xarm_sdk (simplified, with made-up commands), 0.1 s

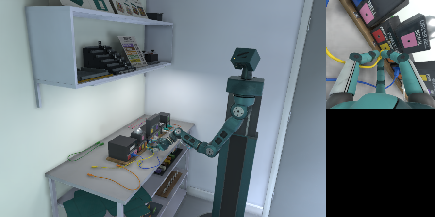R 90 -595 887, 9 -92 -39, -86 -27 43, 6, tips 0 -12 151, 8 5 151, -10 6 151. Base. Camera 1488 94 1671, -88 -37 -30, -40 92 4
arm.set_servo_cartesian([90.2, -595.1, 887.3, 132.0, -54.8, -30.5])
arm.set_gripper_position(33)
arm.move_thumb(0.0, -11.7, 151.4)
arm.move_index(8.4, 4.8, 151.2)
arm.move_middle(-10.3, 6.0, 151.0)
base.move(0.0, 0.0, 0.0)

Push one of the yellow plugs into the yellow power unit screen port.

arm.set_servo_cartesian([85.0, -601.9, 883.4, 131.8, -54.7, -31.0])
arm.set_gripper_position(74)
arm.move_thumb(-1.0, 8.6, 139.1)
arm.move_index(-15.6, -8.2, 132.2)
arm.move_middle(14.2, -9.0, 132.4)
